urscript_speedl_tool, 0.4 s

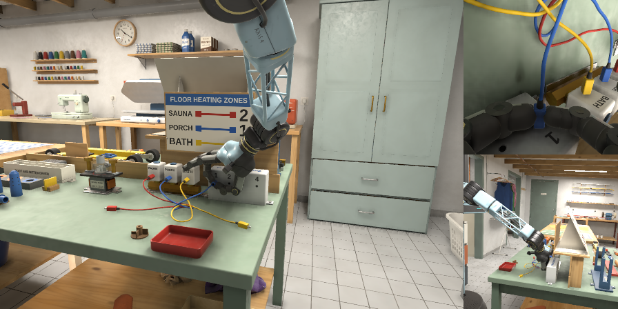R -56 271 876, -57 73 38, -71 -67 21, 6, tips 0 -17 156, 30 95 176, 0 13 159, -30 97 176. Camera 334, 0 20 98, 100 -1 0

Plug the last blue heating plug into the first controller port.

speedl(in_tool([0.002, -0.002, -0.002, 0.00, 0.00, 0.00]), a=5)
rq_move(240)
set_thumb([0.000, -0.043, 0.024])
set_index([0.000, 0.000, 0.000])
set_middle([0.000, 0.067, 0.044])
set_ring([0.000, 0.000, 0.000])
